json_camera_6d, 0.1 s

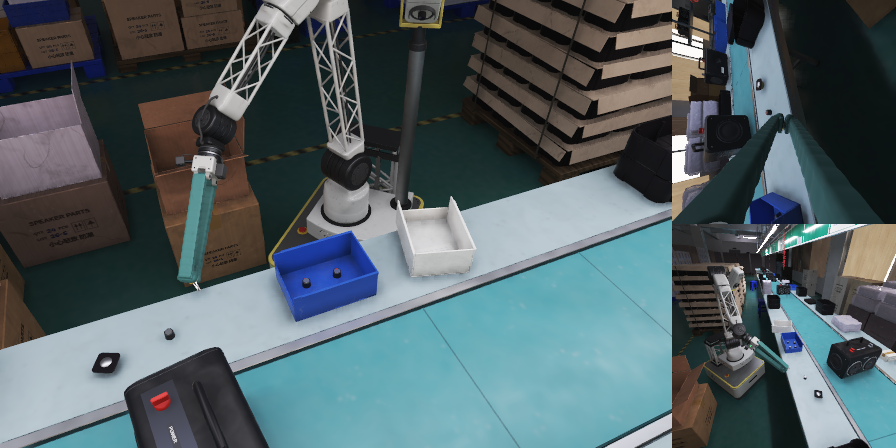R -375 127 1244, -10 97 -21, 8 22 97, 1. Camera 972, -1 -74 -67
{"arm": {"position": [-0.375, 0.127, 1.244], "rotation": [-0.992, -0.080, 0.102, 0.082, 0.221, 0.972], "gripper": 0.001}}

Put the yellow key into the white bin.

{"arm": {"position": [-0.369, 0.129, 1.223], "rotation": [-0.992, -0.081, 0.099, 0.079, 0.229, 0.970], "gripper": 0.000}}
